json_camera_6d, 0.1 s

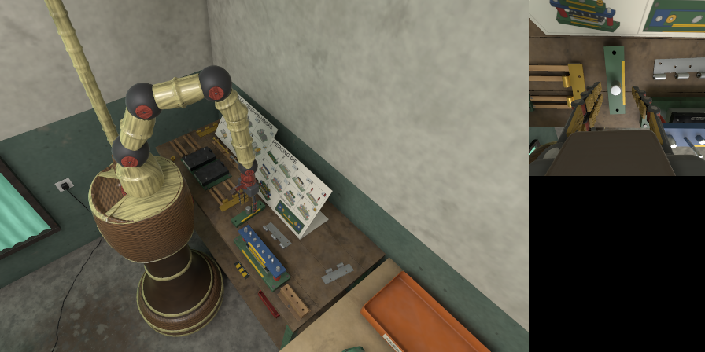R -74 139 1544, -2 65 76, 65 59 -49, 63. Base. Camera 2173, 3 -65 -76
{"arm": {"position": [-0.074, 0.139, 1.544], "rotation": [0.763, -0.478, 0.436, 0.646, 0.588, -0.487], "gripper": 0.063}, "base": [0.000, 0.000, 0.000]}

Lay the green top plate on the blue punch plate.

{"arm": {"position": [-0.076, 0.150, 1.558], "rotation": [0.763, -0.477, 0.436, 0.646, 0.588, -0.487], "gripper": 0.063}, "base": [0.000, 0.000, 0.000]}
